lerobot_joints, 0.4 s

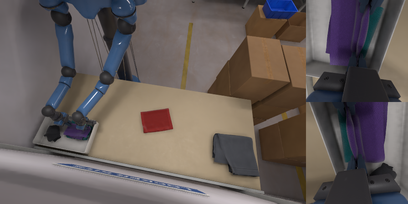R joints 1 34 62 10 -91 -91, 652 -184 60, 9 17 -98, 100 0 9, 10. L joints -22 46 40 8 -78 -69, 653 -53 60, 8 -18 -98, -100 0 -9, 9. Torso joints 700. Base. Camera 848 521 1186, -41 -7 -91, -18 98 0
{"right_j1.pos": 0.8, "right_j2.pos": 33.9, "right_j3.pos": 62.0, "right_j4.pos": 10.1, "right_j5.pos": -90.9, "right_j6.pos": -90.7, "right_grip.pos": 10, "left_j1.pos": -22.5, "left_j2.pos": 45.8, "left_j3.pos": 40.3, "left_j4.pos": 7.7, "left_j5.pos": -77.8, "left_j6.pos": -69.2, "left_grip.pos": 10, "t1.pos": 699.8, "forward.pos": 0.0, "left.pos": 0.0, "turn_left.pos": 0.0}

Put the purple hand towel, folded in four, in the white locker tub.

{"right_j1.pos": 0.9, "right_j2.pos": 34.0, "right_j3.pos": 61.6, "right_j4.pos": 10.2, "right_j5.pos": -91.4, "right_j6.pos": -90.7, "right_grip.pos": 26, "left_j1.pos": -22.6, "left_j2.pos": 45.9, "left_j3.pos": 40.0, "left_j4.pos": 7.9, "left_j5.pos": -78.3, "left_j6.pos": -69.1, "left_grip.pos": 21, "t1.pos": 699.7, "forward.pos": -0.2, "left.pos": 0.1, "turn_left.pos": 0.0}
